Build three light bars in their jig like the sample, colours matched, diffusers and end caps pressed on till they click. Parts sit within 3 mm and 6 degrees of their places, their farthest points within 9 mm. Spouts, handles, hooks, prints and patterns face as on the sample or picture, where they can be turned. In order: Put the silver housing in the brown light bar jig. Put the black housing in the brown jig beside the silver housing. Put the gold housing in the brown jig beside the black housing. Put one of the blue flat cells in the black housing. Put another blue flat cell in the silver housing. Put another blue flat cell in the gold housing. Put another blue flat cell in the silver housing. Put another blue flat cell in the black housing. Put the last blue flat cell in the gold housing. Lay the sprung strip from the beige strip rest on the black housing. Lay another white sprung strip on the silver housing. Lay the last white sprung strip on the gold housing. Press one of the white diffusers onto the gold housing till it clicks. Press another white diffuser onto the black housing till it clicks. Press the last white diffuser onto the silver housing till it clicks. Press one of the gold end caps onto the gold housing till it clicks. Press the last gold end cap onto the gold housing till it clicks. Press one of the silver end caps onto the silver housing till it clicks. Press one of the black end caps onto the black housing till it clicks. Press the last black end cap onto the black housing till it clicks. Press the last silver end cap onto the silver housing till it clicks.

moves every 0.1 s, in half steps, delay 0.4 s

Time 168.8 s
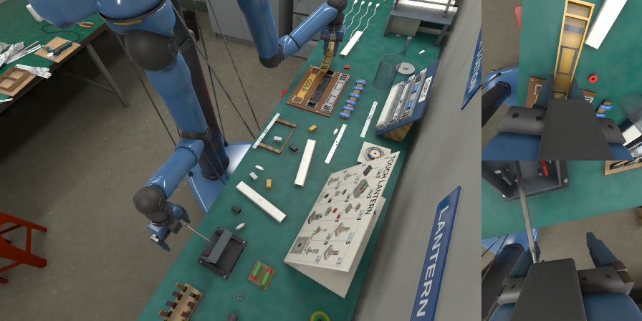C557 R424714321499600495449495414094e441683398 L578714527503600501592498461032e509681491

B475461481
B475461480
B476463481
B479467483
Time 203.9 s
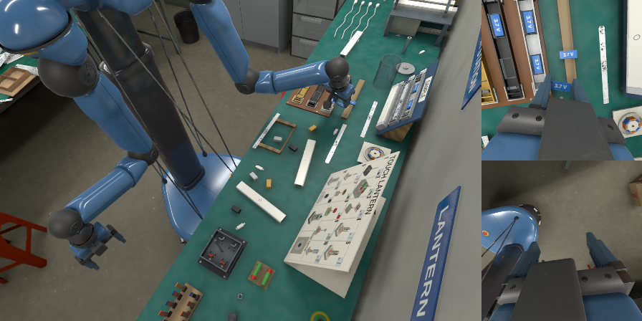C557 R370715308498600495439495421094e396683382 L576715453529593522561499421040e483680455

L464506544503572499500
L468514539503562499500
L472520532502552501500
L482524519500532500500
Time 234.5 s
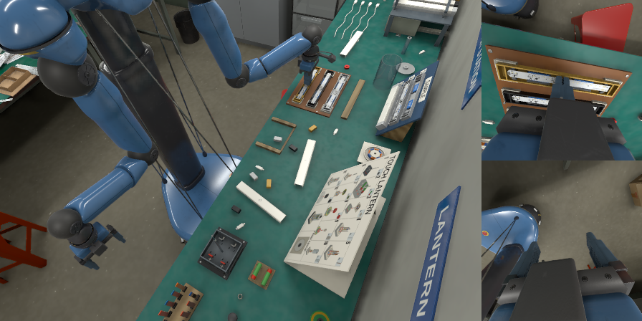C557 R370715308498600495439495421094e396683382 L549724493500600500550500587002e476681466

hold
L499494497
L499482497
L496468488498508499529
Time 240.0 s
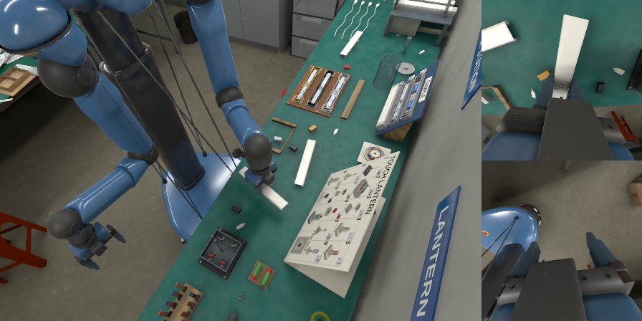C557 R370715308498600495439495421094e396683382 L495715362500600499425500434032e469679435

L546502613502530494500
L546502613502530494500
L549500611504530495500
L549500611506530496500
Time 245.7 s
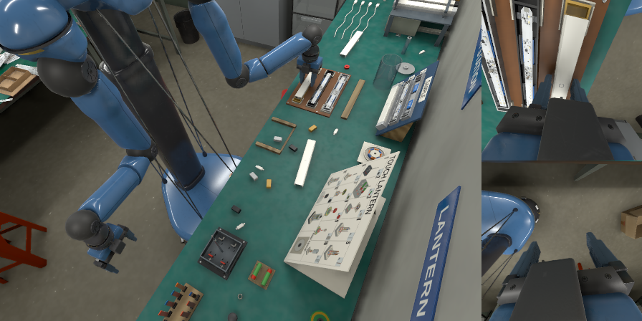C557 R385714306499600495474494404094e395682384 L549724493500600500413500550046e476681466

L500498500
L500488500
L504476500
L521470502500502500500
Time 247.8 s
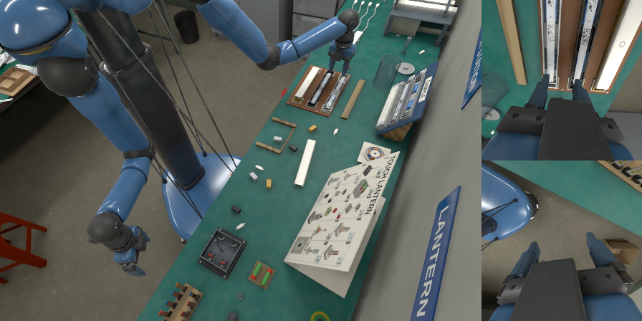C557 R399715305501600495508495400094e393683383 L581714496500600500419500558048e506670474

B496548523
B496546522
R498500499 B496540520
B497532517
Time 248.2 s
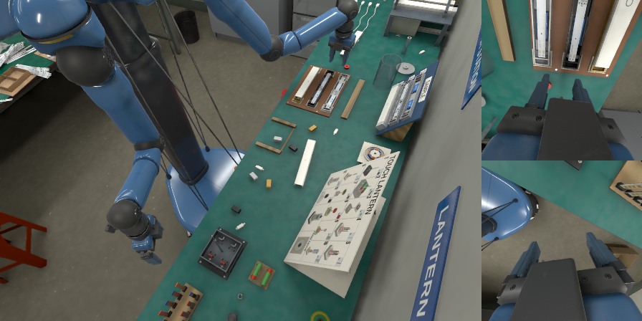C557 R410715313501600495512495401094e403683393 L584714511500600501417500555048e510670489

B498523513
B499512507
hold
hold
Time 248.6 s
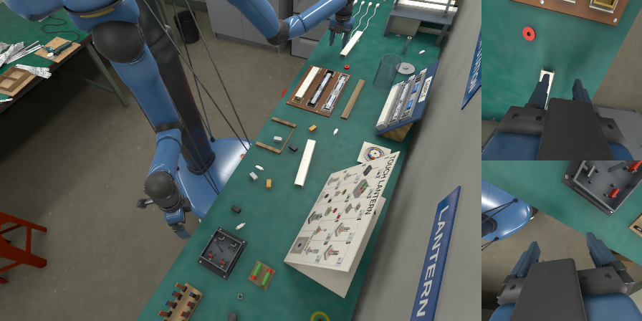C557 R431714333501600495520495402094e416683410 L589715545500600500413500549048e517670513

L511498498500502500500 B500500500
L528504505500504500500
L554512515500508500500
L574518518500512500500
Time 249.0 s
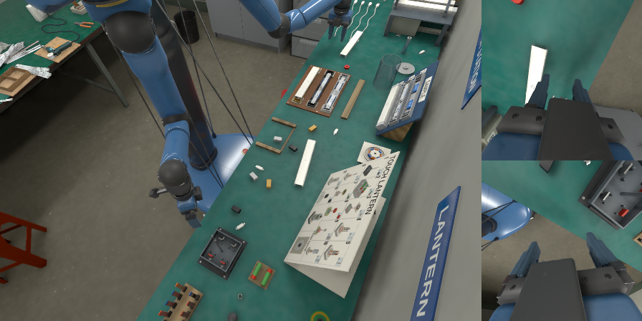C557 R437714340501600495522495403094e420683416 L590715555500600500411500546048e518670522

L578518515501514498500
L569518510501512498500
L543520506
L518520503501504498500
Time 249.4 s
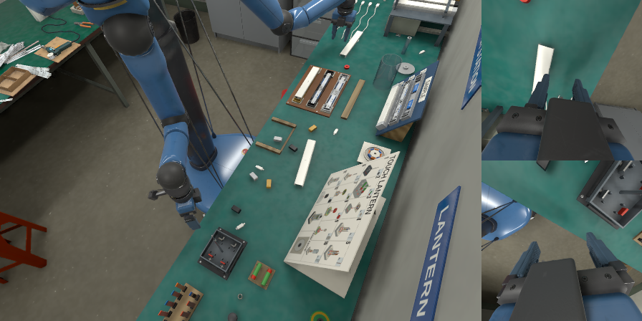C557 R437715339501600495522495403094e420683415 L596716556500600500413500549048e524666523

L504514501
hold
hold
hold
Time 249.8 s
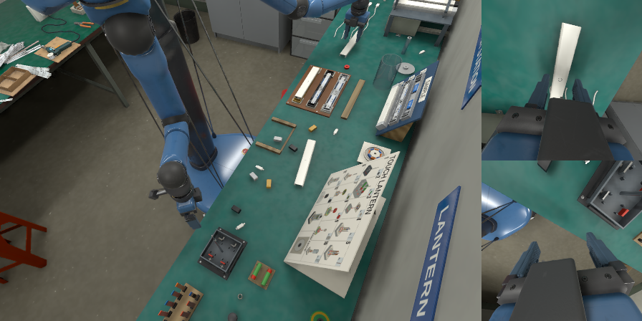C557 R437715339501600495522495403094e420683416 L610720558500600500417500556048e537653528

L503510503
L504520506499498502500
L502522505
L499520502500500500477
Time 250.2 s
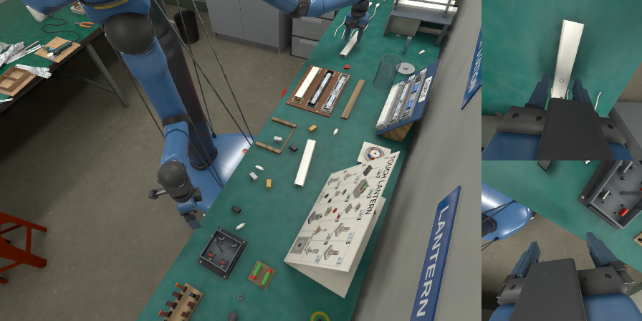C557 R437715339501600495522495403094e420683416 L611722558501600500418500557048e537653528

L500512500
hold
hold
hold
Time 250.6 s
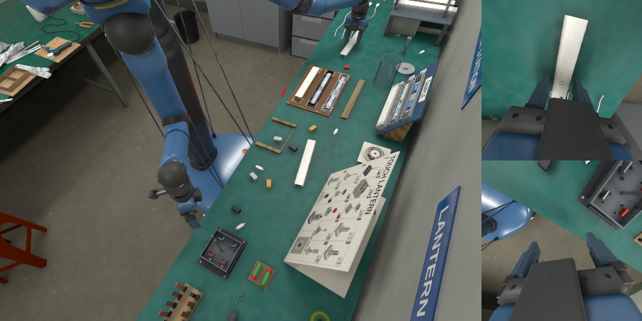C557 R437714339501600495522495403094e420683416 L611726559499600500417500556048e540650529

hold
hold
hold
L500498500
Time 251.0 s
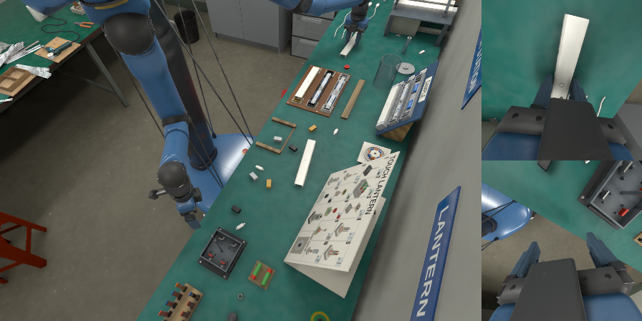C557 R437715339501600495522495403094e420683416 L611727559500600500418500557037e540650529

L500488500500500500490
L498472499
L494454493
L488444482
L471454454500498500500
L451468427
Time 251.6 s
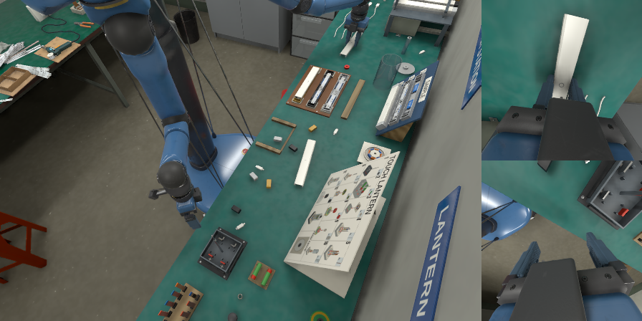C557 R437715339501600495522495403094e420683416 L611726559500600500418500557032e540650529

L440484408499496502500
L434494399499496502500
L431500396
L432502394499496502500
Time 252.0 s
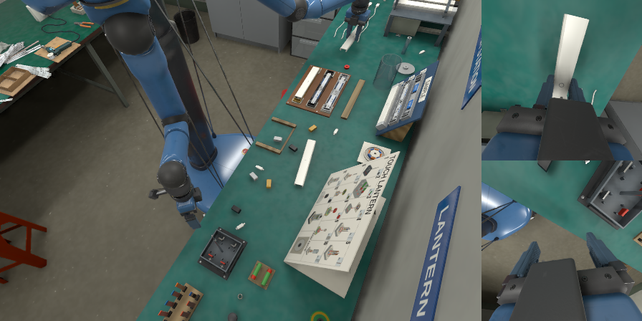C557 R437714339501600495522495403094e420683416 L608716554501600500417500556032e534658525

L432502394
L431502396499496502500
L431502396498496499500
L433502397499496497500
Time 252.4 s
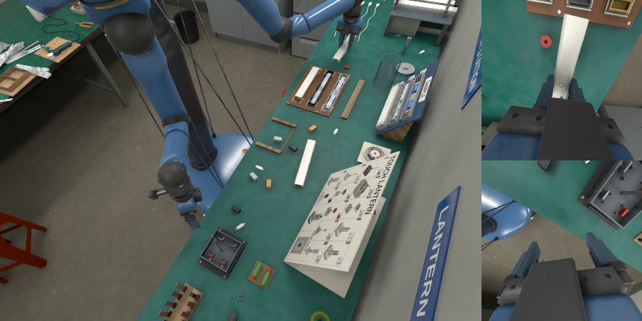C557 R437715339501600495522495403094e420683416 L594713533501600501416500555032e518671513

L436502400499496497500
L438506405
L447516417499498502500
L458524436498498506500
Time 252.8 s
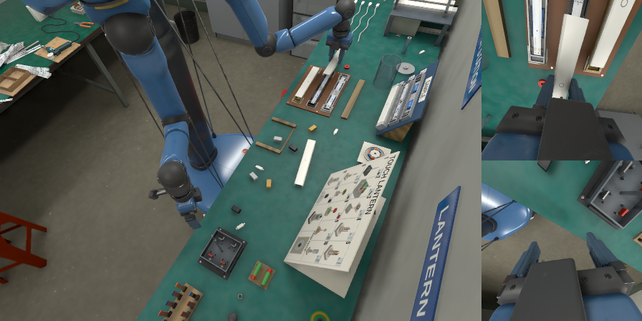C557 R437715339501600495522495403094e420683416 L580714510501600501415500552032e503679504

L476528463
L491528486
L497516497
hold
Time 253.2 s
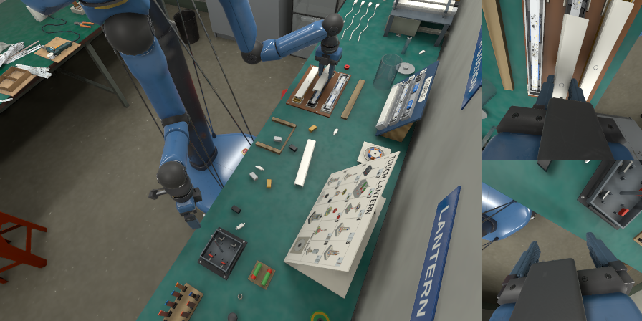C557 R437715339501600495522495403094e420683416 L568714492502600501414501550032e490682500

L500500500
hold
hold
L501506498
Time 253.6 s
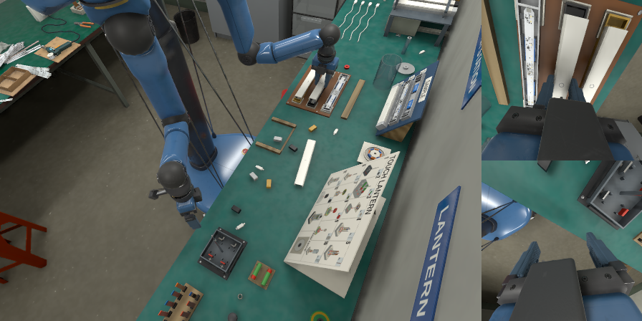C557 R437715339501600495522495403094e420683416 L563720485500600500413500550032e487682499

L503512499
L500512500
L500508500
L500508500
L500510500
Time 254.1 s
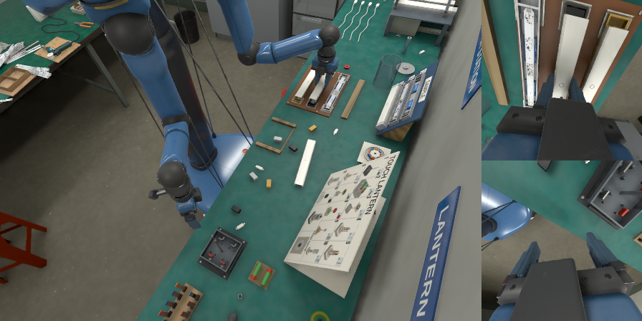C557 R437715339501600495522495403094e420683416 L563721485500600500413500550032e487682499

L497516501
L496524500
L496526500
hold
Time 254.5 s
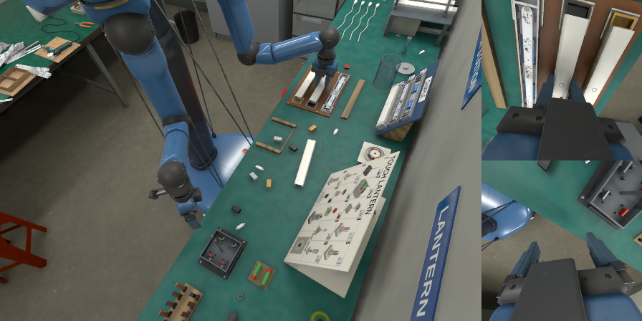C557 R437715339501600495522495403094e420683416 L563723485500600500413500550032e487682499

hold
L497518501
L497512501
L499506502
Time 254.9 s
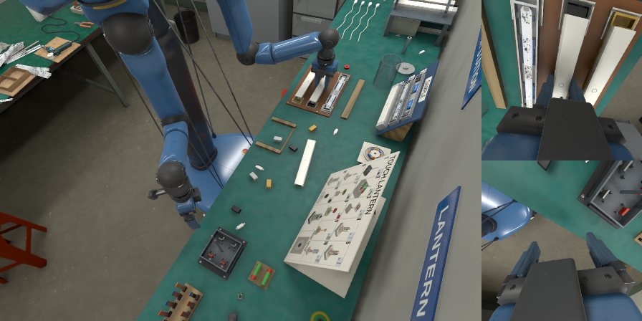C557 R437715339501600495522495403094e420682416 L563723485501600500413501550032e487682500

L500500500
L500496500
L500492500
L500490500
L500494500
